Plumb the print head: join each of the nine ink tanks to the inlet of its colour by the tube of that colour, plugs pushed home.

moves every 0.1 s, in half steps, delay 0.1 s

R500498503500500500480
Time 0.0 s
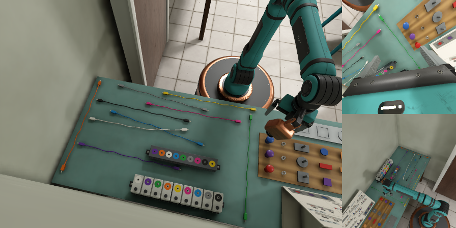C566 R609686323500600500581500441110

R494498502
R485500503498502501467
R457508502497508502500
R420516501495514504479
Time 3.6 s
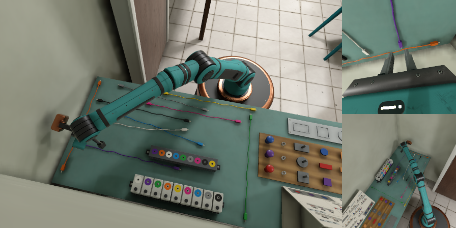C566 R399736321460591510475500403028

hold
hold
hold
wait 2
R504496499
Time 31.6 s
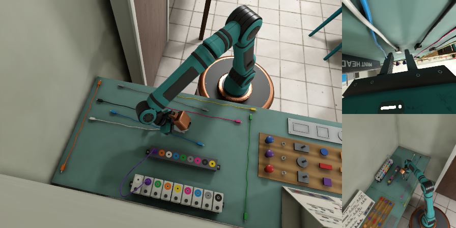C566 R520749339577563491512500599030

R504506502500500497469
hold
hold
hold
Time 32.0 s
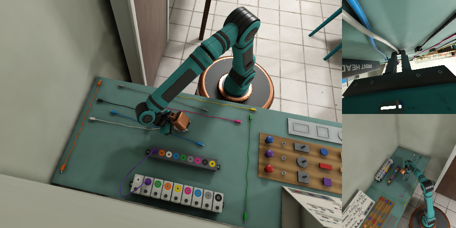C566 R520750340578561490512500599012

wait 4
R503496498
hold
hold
R503498500
hold
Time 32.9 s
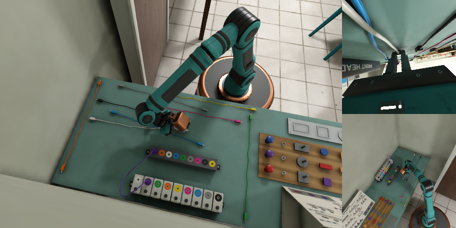C566 R520750339578561491512500599011

hold
R499482498501498504500
R496466495501496512500
R494446485501490529500
R494438475502484548500
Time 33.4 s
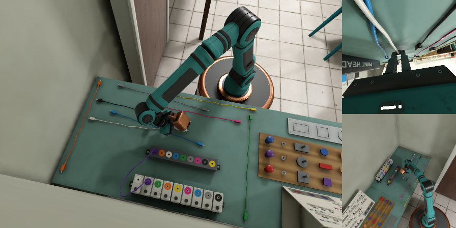C566 R520747339576564492511500599011

R496442464502476565500
R497454458500472576500
R497462455497470581500
R499466454492470582500
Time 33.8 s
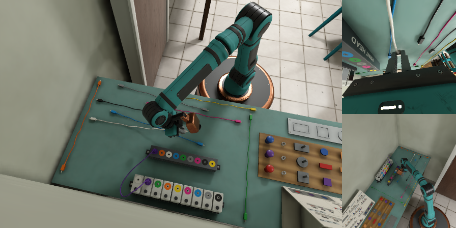C566 R519739333550587502498500600011

R499466454488470583500
R499468454485470582500
R499468454481470583500
R498468452478470582500
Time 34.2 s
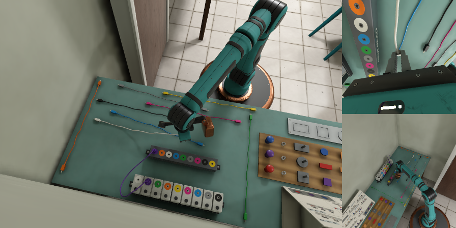C566 R518734325505600501480500598011

R494470450474470580500
R481476447472470577500
R447496433472472567500
R412516423475476555500
